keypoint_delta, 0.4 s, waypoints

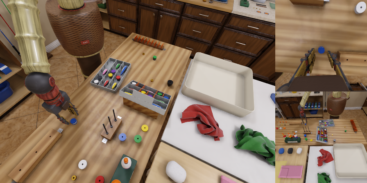R -323 643 294, 0 100 0, -35 0 -94, 46. Base. Camera 707, 4 81 59, 100 -5 0

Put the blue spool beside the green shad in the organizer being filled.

R502530498500499500500500500 B500500500
